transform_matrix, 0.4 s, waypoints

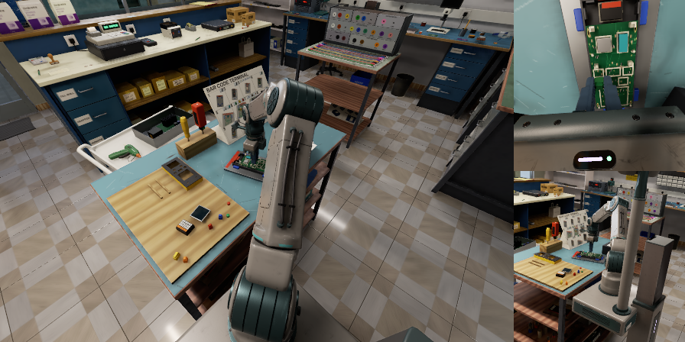R 492 -387 77, 0 0 -100, 38 -93 0, 12. Base. Camera -18 93 703, 51 -49 -70, -69 -72 0
matrix: 0.926 0.376 -0.005 0.492 0.376 -0.927 -0.001 -0.387 -0.005 -0.001 -1.000 0.077; gripper: 0.012
base: 0.000 0.000 0.000

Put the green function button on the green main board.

matrix: 0.926 0.377 -0.005 0.494 0.377 -0.926 0.000 -0.385 -0.005 -0.002 -1.000 0.059; gripper: 0.010
base: 0.000 0.000 0.001
